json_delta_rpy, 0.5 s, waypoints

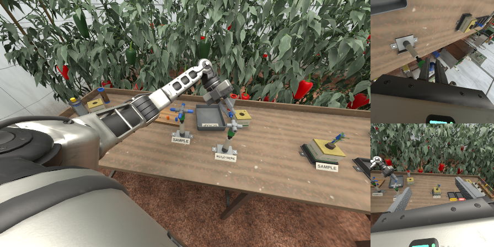R 296 -289 491, 93 24 -29, 33 -88 35, 110. L 541 99 170, -16 -75 -64, 27 -66 70, 13. Base. Head 32 44. Camera 110 44 489, 61 39 -69, 54 -84 0

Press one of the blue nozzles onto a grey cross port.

{"right": {"position": {"x": -0.1, "y": 0.1, "z": 0.1}}, "left": {"position": {"x": -12.0, "y": -13.1, "z": -6.8}, "rotation": {"roll": 0.0, "pitch": -0.1, "yaw": 0.2}, "grip": 0.00}}
